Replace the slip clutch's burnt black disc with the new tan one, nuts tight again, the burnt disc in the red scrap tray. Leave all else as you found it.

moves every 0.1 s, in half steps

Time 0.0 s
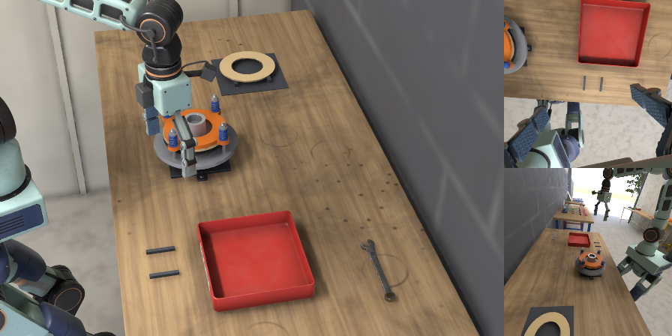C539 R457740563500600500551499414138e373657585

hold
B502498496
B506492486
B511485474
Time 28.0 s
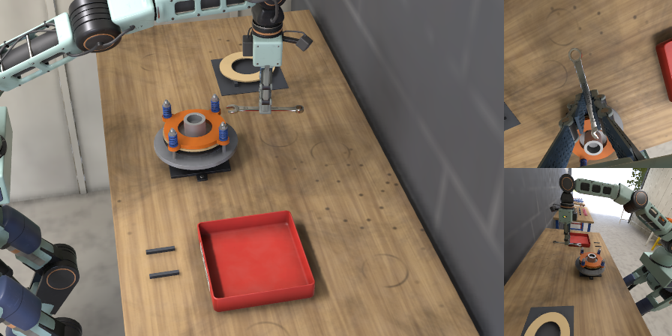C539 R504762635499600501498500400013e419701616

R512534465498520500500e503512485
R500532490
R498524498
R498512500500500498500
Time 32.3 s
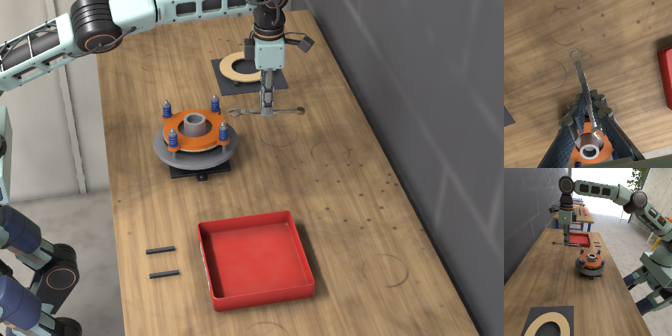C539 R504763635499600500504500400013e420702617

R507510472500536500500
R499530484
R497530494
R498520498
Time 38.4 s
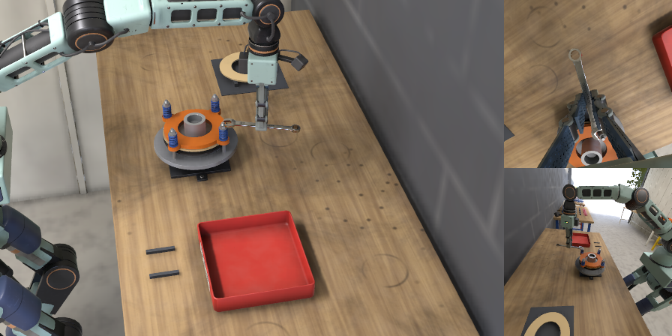C539 R501770632498600500492500400013e417698611

R496500499
R491500497
R489500498
R489502498
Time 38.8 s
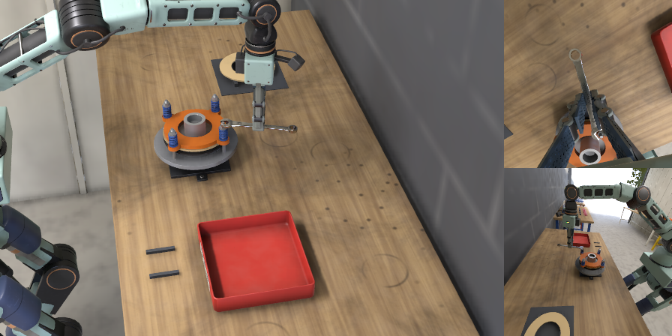C539 R499770631498600500492500400013e416696610

R491502497
R494502499
hold
hold
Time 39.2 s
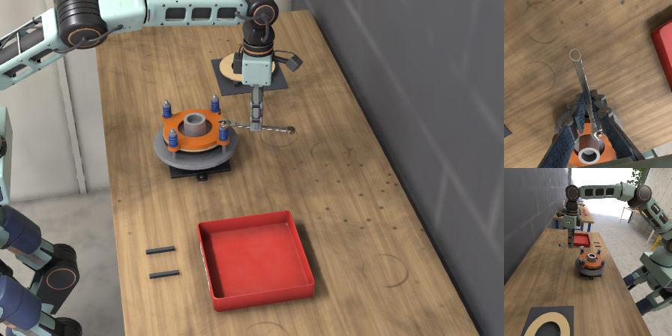C539 R498770631498600500492500400013e415695609

R499500506500496500500
R500500510500490500500
R499500514500486500500
R499500516500482500500
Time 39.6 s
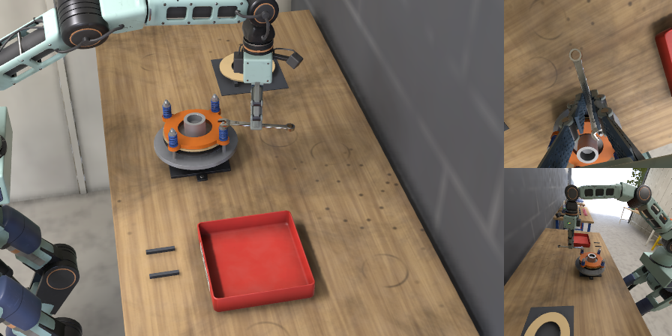C539 R498770633498600500501500400013e415695610

R497500517500480498500e501500496
R497500515502484500500e501500494
R497500509502492500500e502500498
hold
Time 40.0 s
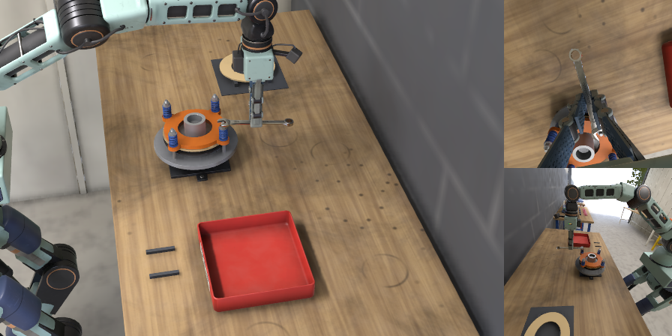C539 R497770635499600499512499401013e415695610

hold
hold
R505500503
R511500504
R521500504
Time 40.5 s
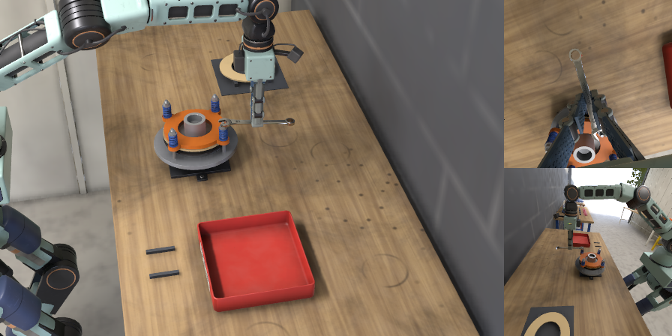C539 R499770636499600500511500401013e416697610

R527500503500506500500
R523498492501516494500
R513496481500524486500
R504492479500522486500
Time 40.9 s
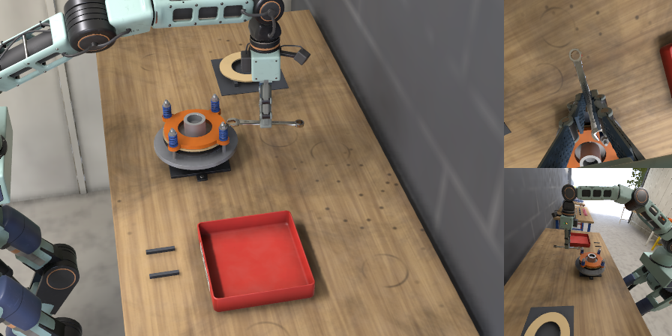C539 R503770634503600500501500400013e417697611

R503496485500516490500
R503498493501508496500
R499498496
hold
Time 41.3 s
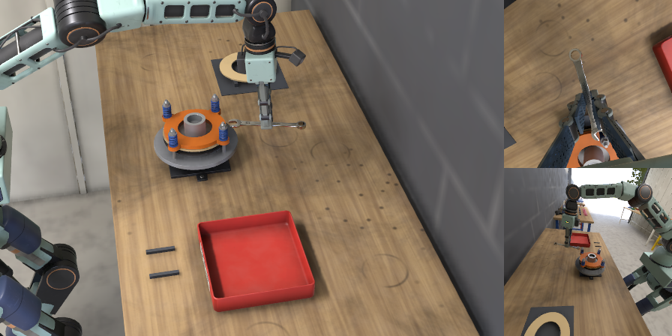C539 R503769632508600500493500400013e414694609

hold
hold
R496500499500500498500
R491500497
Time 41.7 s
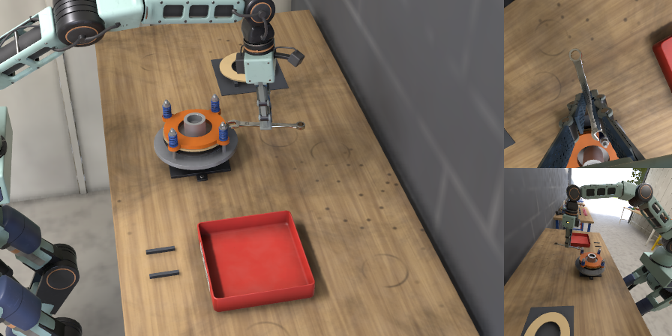C539 R503769632509600499493500400013e413693609

R489498498
R489500498
R491500497
R494498499
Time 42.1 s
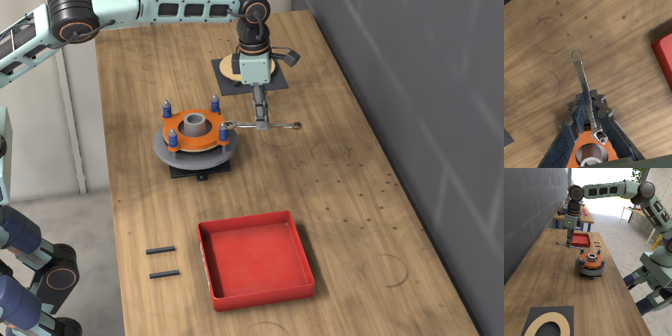C539 R501769632509600500493500400013e411691607

R494498501
hold
R496500501
R492502499
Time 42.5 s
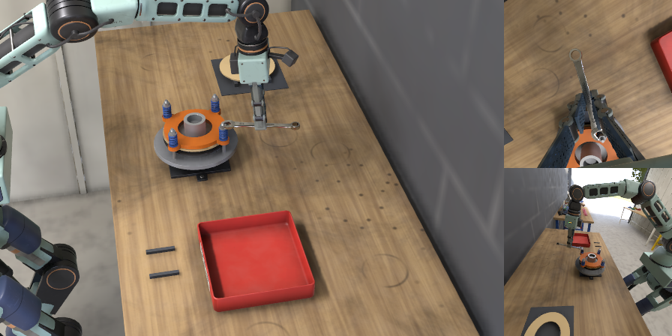C539 R500769631509600499493500400013e411690607

R489500498
R489500498
R492500499
R494500499
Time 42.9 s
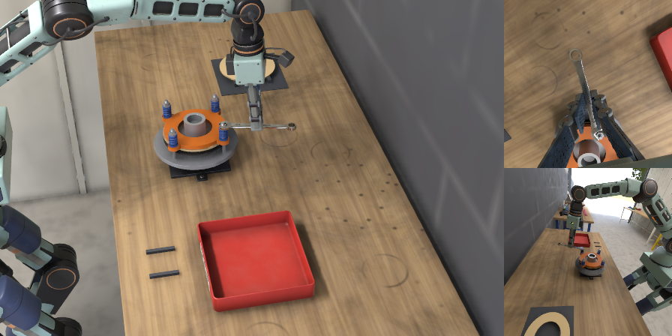C539 R498769631509600499493500400013e409688606

hold
hold
R499500506500496500500
R498500511500490500500
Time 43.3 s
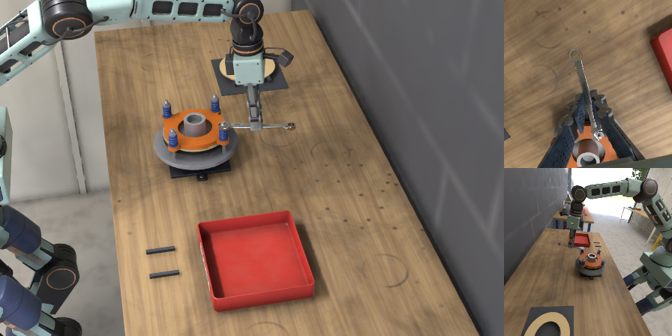C539 R498769631509600499496500400013e409688606

R499500516500486500500
R498500521500482500500
R496502523502478502500
R496502525502476502500
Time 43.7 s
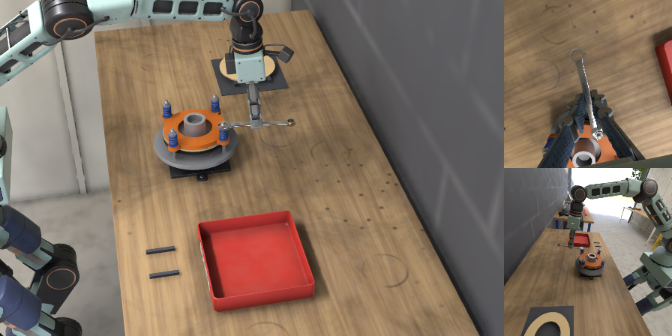C539 R498769633509600500507499400013e409688607

hold
hold
hold
R495500517504488499500
